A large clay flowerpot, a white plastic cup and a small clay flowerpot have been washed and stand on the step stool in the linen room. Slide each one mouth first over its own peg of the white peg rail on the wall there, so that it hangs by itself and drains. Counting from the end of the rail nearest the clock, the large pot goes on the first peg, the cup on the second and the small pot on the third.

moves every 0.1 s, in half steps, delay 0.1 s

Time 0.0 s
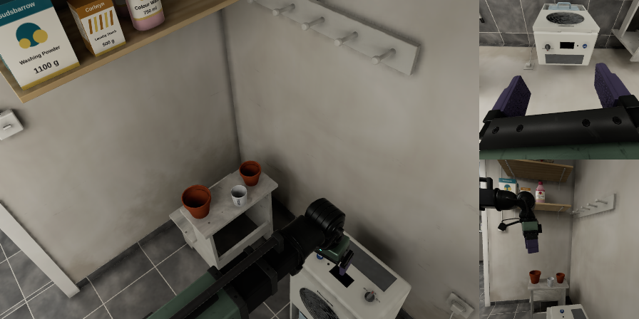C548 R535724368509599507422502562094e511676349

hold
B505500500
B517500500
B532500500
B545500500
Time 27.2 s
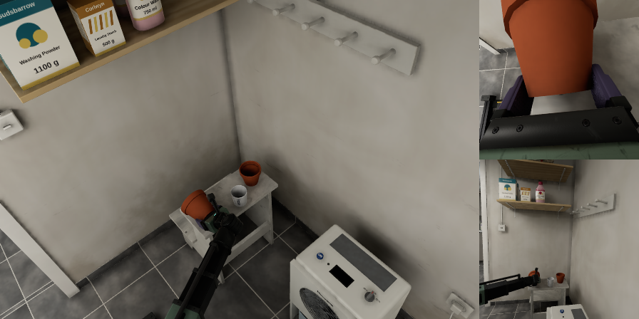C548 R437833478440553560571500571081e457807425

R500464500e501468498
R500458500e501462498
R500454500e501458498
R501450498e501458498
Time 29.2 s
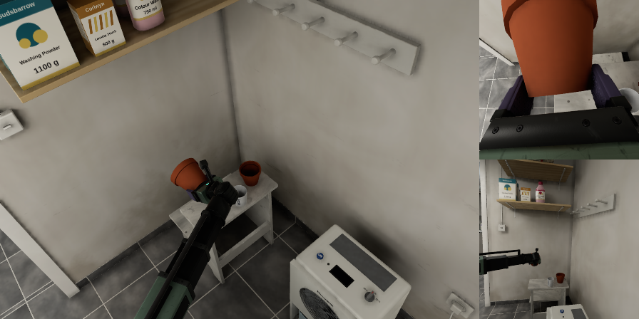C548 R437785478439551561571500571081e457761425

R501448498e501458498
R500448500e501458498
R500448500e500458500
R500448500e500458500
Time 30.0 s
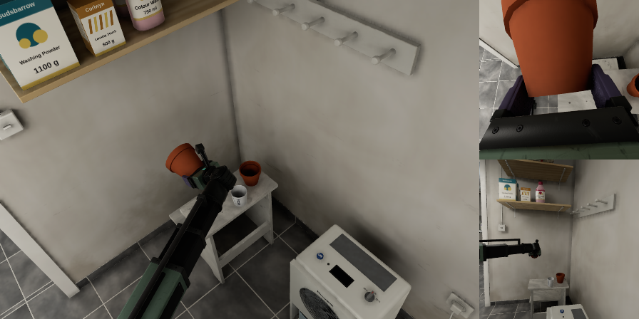C548 R437763478439551561571500571081e457738425

R500450500e501458498
R500448500e501458498
R501448498e501458498
R501448498e501458498
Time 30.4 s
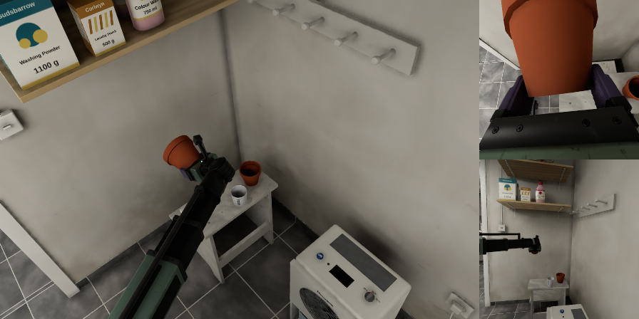C548 R437753478439551561571500571081e457728425

R500448500e501458498
R500450500e500458500
R500450500e500458500
R500454500e500458500
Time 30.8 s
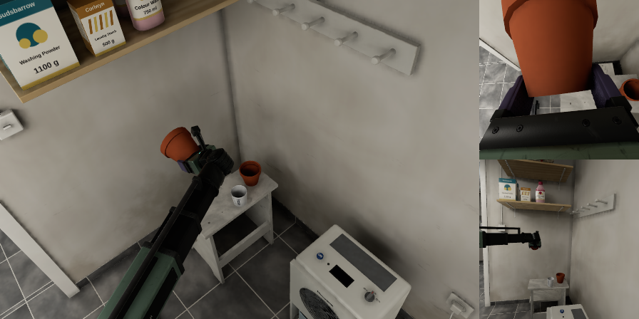C548 R437743478439552561571500571081e457718425

R500460500e499458502
R500466500e500464500
R500474500e500474500
R501482498e500484500
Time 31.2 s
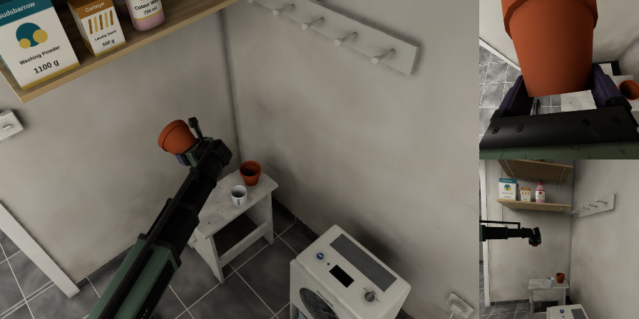C548 R437736478440553560571500571081e457710425

R501490498e500490500
hold
hold
R523500495500510500500
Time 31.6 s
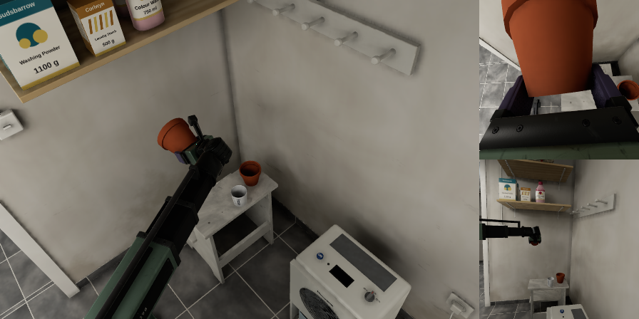C548 R437735477440553560571500571081e457709425

R546504490497520497500
R563506483495526496500
R571508481495530496500
R578508479495534496500
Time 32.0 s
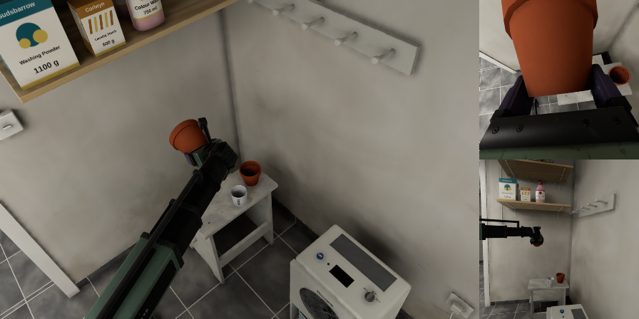C548 R450737474454557568583500556081e462709419

R581510478495534496500
R582510476494534498500
R582510476494536498500
R582510476494536498500
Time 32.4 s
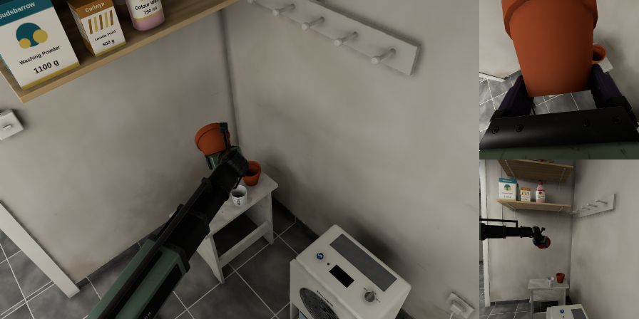C548 R466739470472561574594501535081e467709413

R583510477492536497500
R582510476492536497500
R582508476494536498500
R582510474494534500500
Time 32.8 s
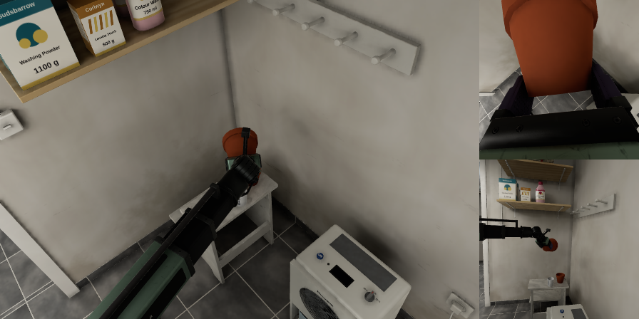C548 R486741464496566575600501504081e474709407

R582510474494534500500
R582508474494536500500
R582508474492536499500
R582508474491536501500
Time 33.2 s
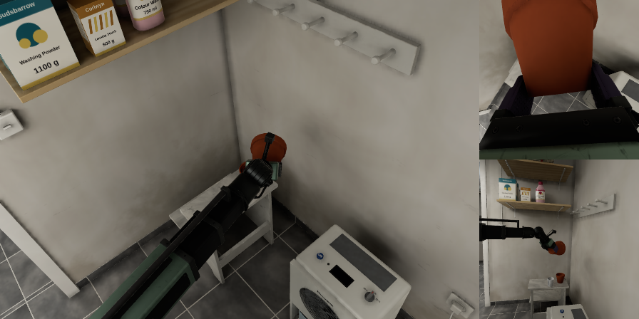C548 R505744459516570570597501478081e482709405

R580508474493536502500
R580508474493534502500
R580508474493534502500
R580506474494536504500
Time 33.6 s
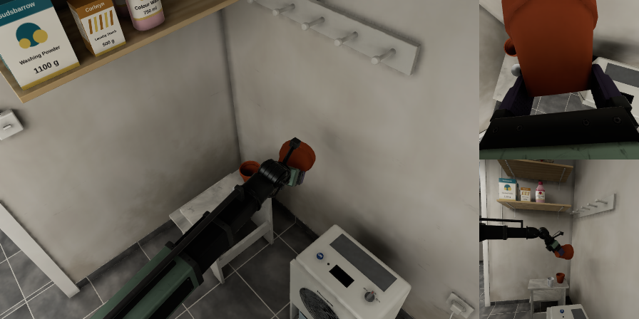C548 R520745454529574560590501455081e489709405

R581506472494536504500
R576506474495534503500
R571506475495532503500
R559506480495526503500
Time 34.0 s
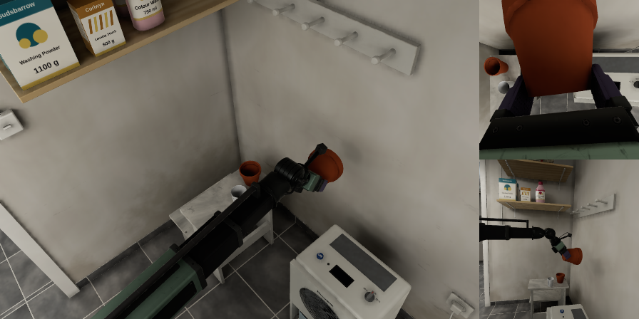C548 R538747448541578547574501433081e499709406

R547504484497520503500
R527502490498512499500
hold
hold
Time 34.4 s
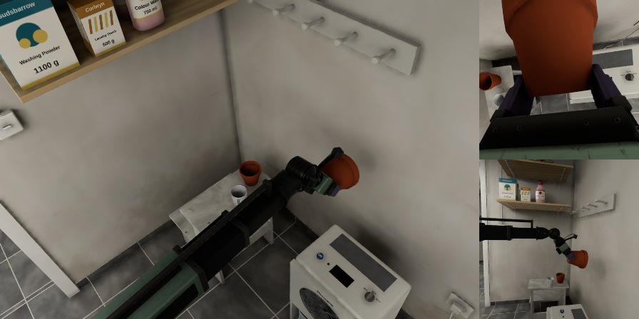C548 R546748445546580540565500424081e506709408

R499498502
R500496500
R500488500e498492499
R500480500e498484499
R500474500e498476499
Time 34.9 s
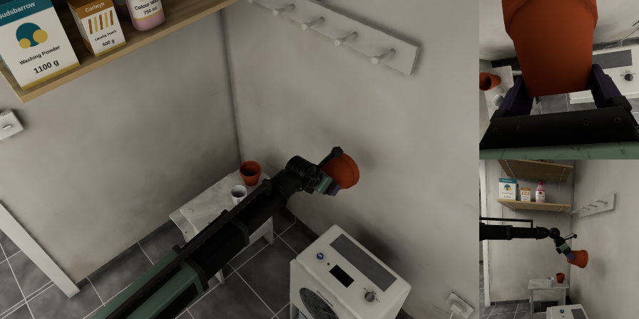C548 R546747445546580540565500424081e506708408

R498468499e498470499
R498460499e498462499
R500454500e498458499
R500448500e497456497
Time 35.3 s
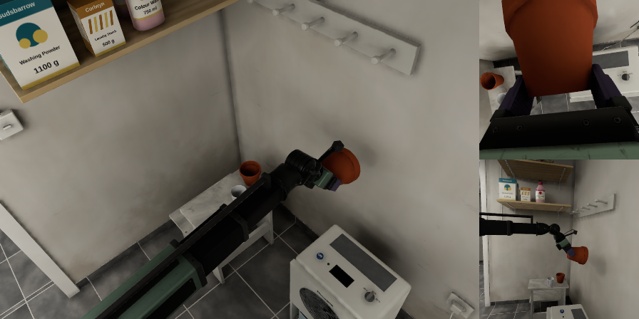C548 R546739445546580540565500424081e506699408

R500442500e496458494
R500442500e495458496
R500444500e497458497
R498448499e498458499
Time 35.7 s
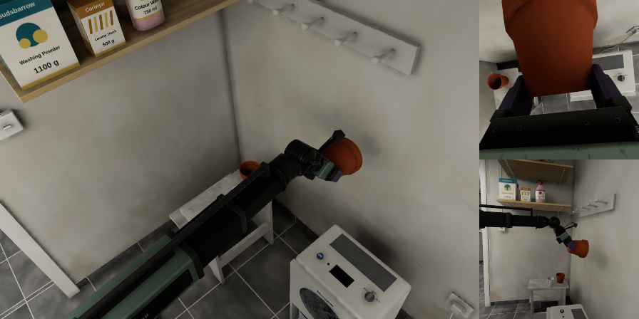C548 R546729445547578541565500424081e506691407

R498446499e499458497
R500446500e499458497
R501446498e499458497
R501446498e499458497
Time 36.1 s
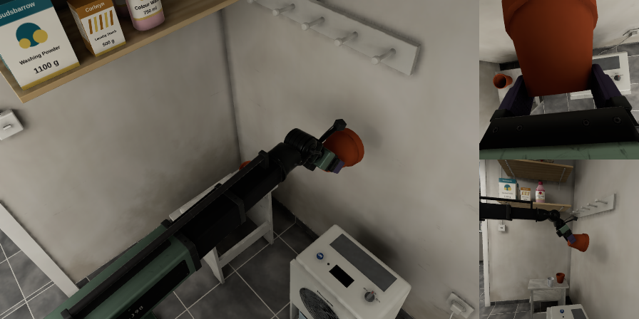C548 R546719445547578541565500424081e506681407

R500446500e498458499
R500446500e498458499
R498446499e496458499
R498444499e496458499
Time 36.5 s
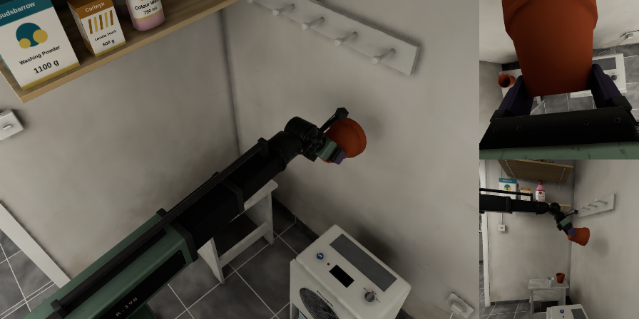C548 R546708445547578541565500424081e506669407

R500448500e500458500
R500448500e500458500
R500448500e498458499
R500446500e498458499
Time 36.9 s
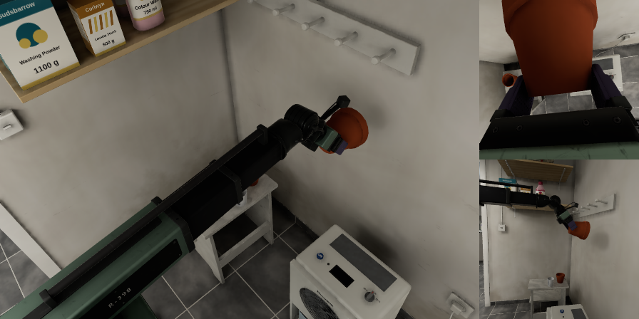C548 R546698445547578541565500424081e506659407

R500446500e498458499
R500444500e497458497
R498446499e497458497
R498448499e498458499
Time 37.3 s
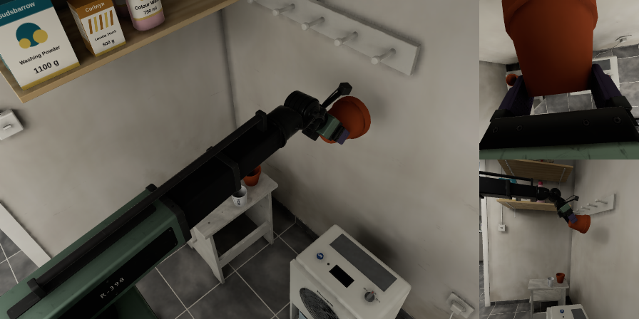C548 R546688445547578541565500424081e506649407

R500446500e498458499
R500446500e499458497
R501448498e499458497
R501448498e499458497
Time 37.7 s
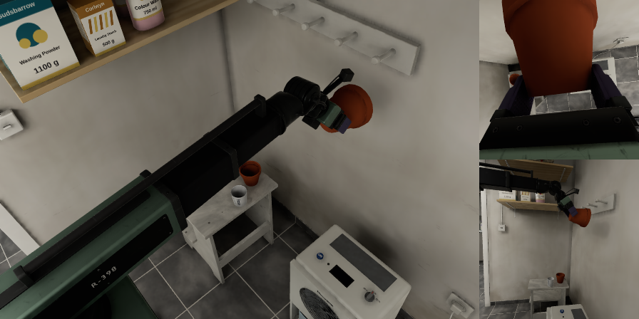C548 R546678445547578541565500424081e506639407

R500446500e498458499
R498446499e496458499
R498448499e498458499
R500452500e500458500
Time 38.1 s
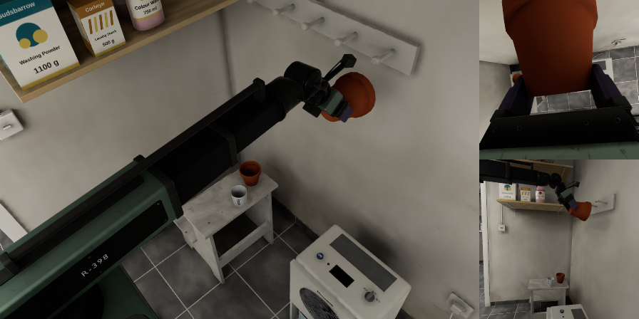C548 R546669445547578541565500424081e506631407

R500458500e503458503
R500466500e501466503
R500476500e500478500
R500486500e500490500
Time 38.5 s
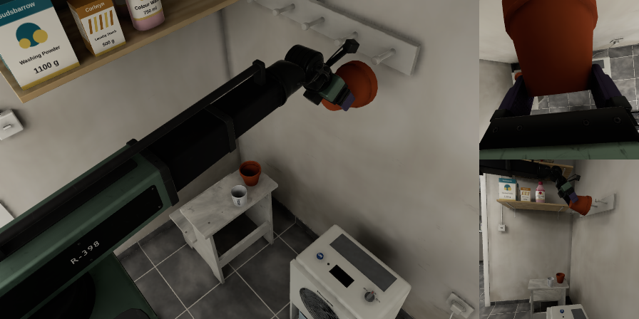C548 R546660445546580540565500424081e506621408

hold
hold
hold
hold
R518498514
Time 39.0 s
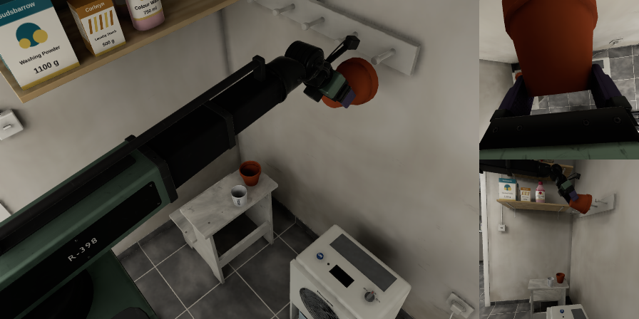C548 R546659445546580540565500424081e506620408

R540498532503502499500
R555498543503502497500
R558496547
R553496543
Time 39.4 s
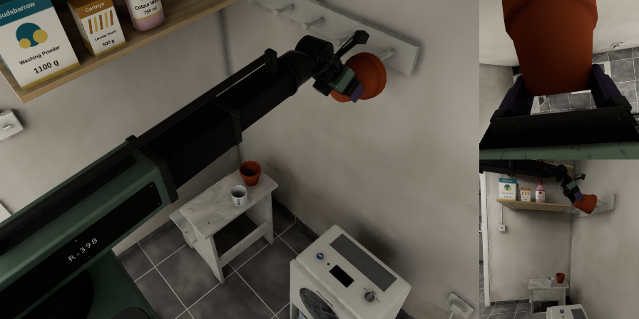C548 R555659452547579540565500424081e516621416

R545498536
R535498528
R525498521500500500500
R520500515497500501500
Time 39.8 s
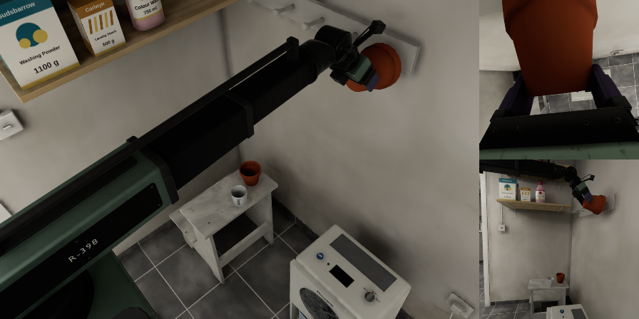C548 R565659460547579540565500424081e525621423

R517502512497500503500
R513506511496500505500
R508508507496500507500
R505506504497500503500
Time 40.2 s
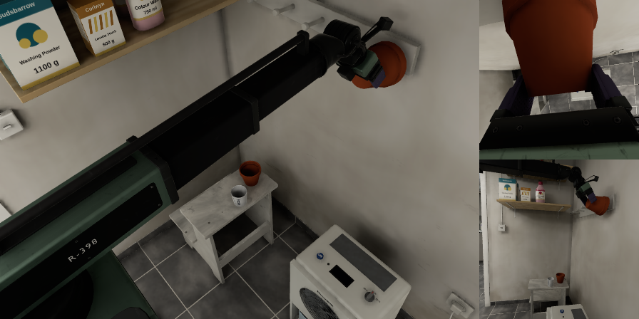C548 R568660463544581538565500424081e528620427

hold
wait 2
R500502500499500502513
hold
hold
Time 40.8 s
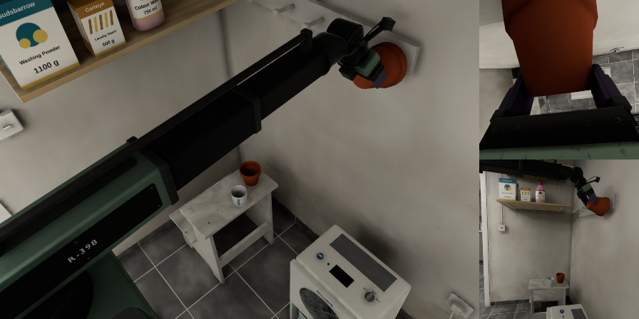C548 R569661463543582537565500424081e530621428

hold
hold
hold
hold
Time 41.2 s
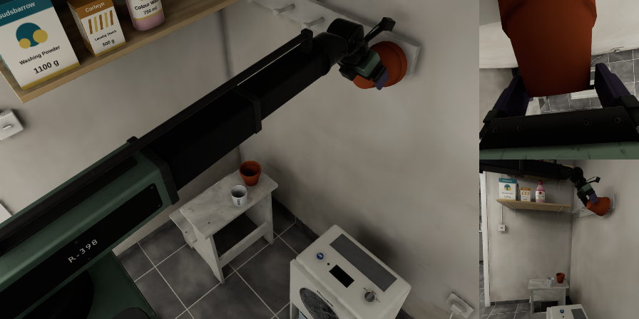C548 R569661463543582537565500424094e530621428

hold
R478500482
R455500464
R439498448
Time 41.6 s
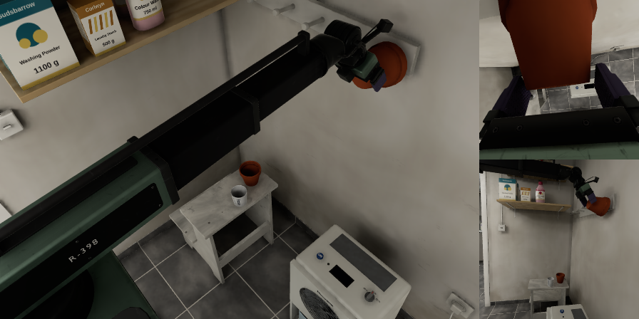C548 R564661459543583537565500424094e525621424

R430500445
R418498460501498498500
R407494482503496497500
R403490506508494494500
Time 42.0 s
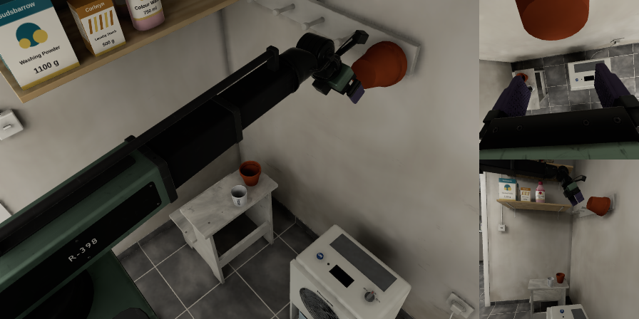C548 R549660451544582538566500425094e513621415

R404486523511492493500
R405486532511492493500
R404486536511492493500
R404484536511490493500
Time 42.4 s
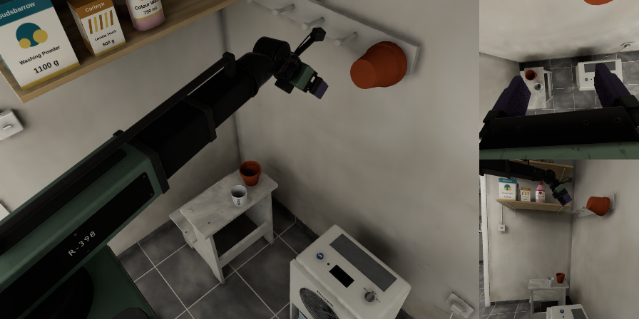C548 R524657457546575548570502429094e487621414

R405484534513490494500
R405484534513490494500
R405482534513490494500
R403482533512490496500
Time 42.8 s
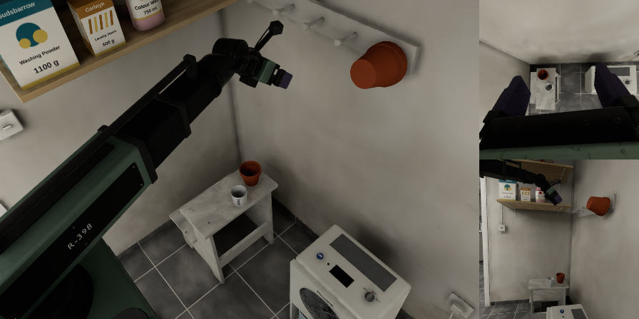C548 R503654465546568558575505434094e468621415

R403482531512490496500
R403482531514490496500
R404484529514490496500
R407484526512490496500
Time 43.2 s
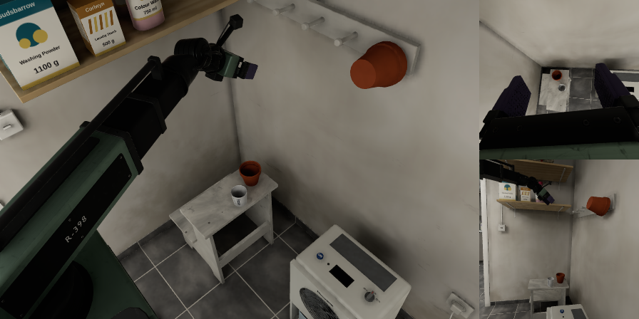C548 R481650471544560567580508441094e451620415

R414484524512490496500
R425486522511492497500
R442490517509494499500
R470494509
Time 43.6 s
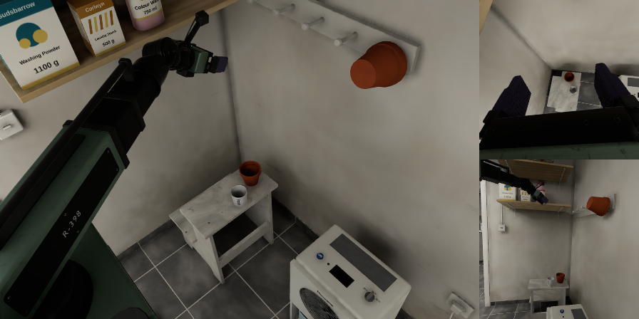C548 R464647476541554574583510446094e438620416

R492498504503498499500
hold
hold
hold
R500506500
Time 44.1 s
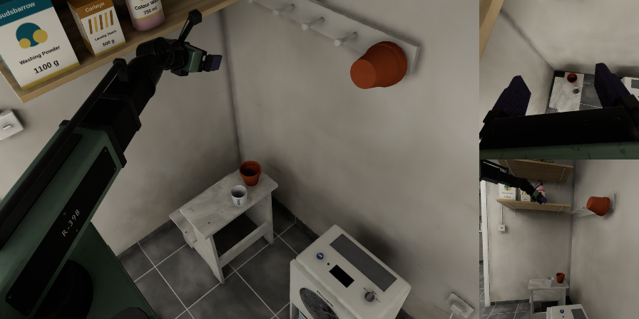C548 R463646476541553574584510447094e437620416

R500512500
R500518500e500518500
R500524500e500522500
R500530500e500530500
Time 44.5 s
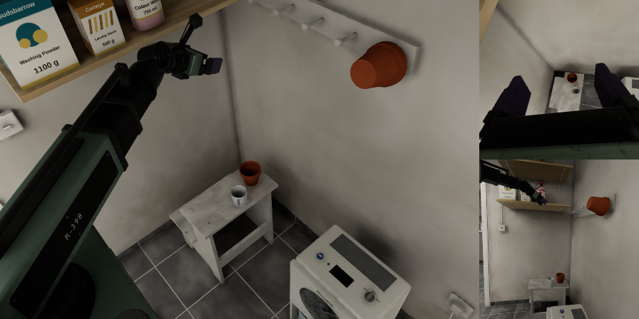C548 R463650476541553574584510447094e437624416

R500538500e500536500
R500544500e500542500
R500550500e499544502
R500554500e501542504
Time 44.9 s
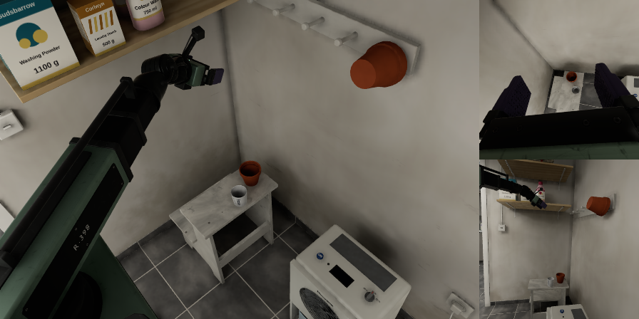C548 R463659476541553574584510447094e437633416

R500556500e501542504
R500554500e501542503
R500552500e499542502
R500550500e500542500
